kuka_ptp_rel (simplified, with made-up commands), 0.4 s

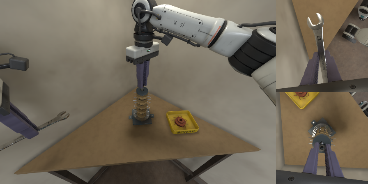R joints 105 17 -85 70 -79 103 -161, 525 -83 245, 0 0 -100, -60 80 0, 16. L joints 138 64 -120 120 114 -93 -1, 359 290 221, 0 0 -100, -80 -60 0, 17. Torso joints 327. Base. Camera 155 -12 507, 76 -11 -64, -14 -99 0

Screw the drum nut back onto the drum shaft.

R: PTP_REL {A1 -1.42, A2 0.48, A3 -0.55, A4 1.26, A5 -0.84, A6 -1.44, A7 0.44}
R: GRIP(0.0)
L: GRIP(0.0)
